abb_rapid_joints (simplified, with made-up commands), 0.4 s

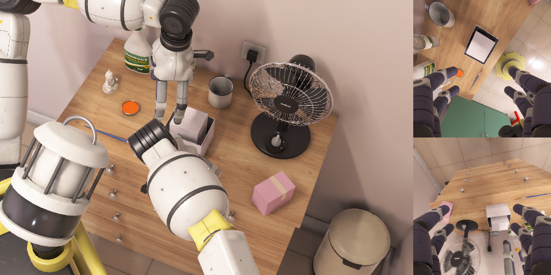R joints 143 13 -97 110 116 -68 -23, 494 112 244, 37 23 -90, -49 87 2, 174, tips 29 -102 235, 29 97 235, -29 97 235, -29 -97 235. L joints -30 142 58 98 -45 100 -64, 559 331 285, -8 6 -100, -39 -92 -2, 137, tips 29 84 235, 29 -79 235, -29 -79 235, -29 79 235. Torso joints 436. Camera 39 -672 1698, 32 47 -82, 87 -49 6
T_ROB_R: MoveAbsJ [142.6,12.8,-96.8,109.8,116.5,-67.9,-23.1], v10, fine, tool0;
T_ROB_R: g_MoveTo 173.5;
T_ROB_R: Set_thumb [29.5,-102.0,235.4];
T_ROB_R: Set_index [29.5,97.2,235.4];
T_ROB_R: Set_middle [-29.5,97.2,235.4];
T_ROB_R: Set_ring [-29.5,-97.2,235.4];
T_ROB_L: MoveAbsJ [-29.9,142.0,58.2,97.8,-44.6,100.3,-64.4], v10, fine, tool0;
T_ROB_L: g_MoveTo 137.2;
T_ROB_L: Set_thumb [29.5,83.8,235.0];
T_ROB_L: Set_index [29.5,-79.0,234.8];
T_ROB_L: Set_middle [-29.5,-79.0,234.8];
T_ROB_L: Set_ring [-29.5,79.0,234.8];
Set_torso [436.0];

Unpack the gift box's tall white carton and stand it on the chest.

T_ROB_R: MoveAbsJ [144.0,8.5,-102.9,120.6,89.7,-50.8,-3.4], v300, fine, tool0;
T_ROB_R: g_MoveTo 172.2;
T_ROB_R: Set_thumb [29.5,-99.3,234.5];
T_ROB_R: Set_index [29.5,99.3,234.6];
T_ROB_R: Set_middle [-29.5,99.3,234.6];
T_ROB_R: Set_ring [-29.5,-98.4,234.5];
T_ROB_L: MoveAbsJ [-36.1,144.3,60.5,94.6,-48.7,99.8,-80.9], v150, fine, tool0;
T_ROB_L: g_MoveTo 126.1;
T_ROB_L: Set_thumb [29.5,76.0,235.0];
T_ROB_L: Set_index [29.5,-75.5,234.8];
T_ROB_L: Set_middle [-29.5,-75.5,234.7];
T_ROB_L: Set_ring [-29.5,75.6,234.8];
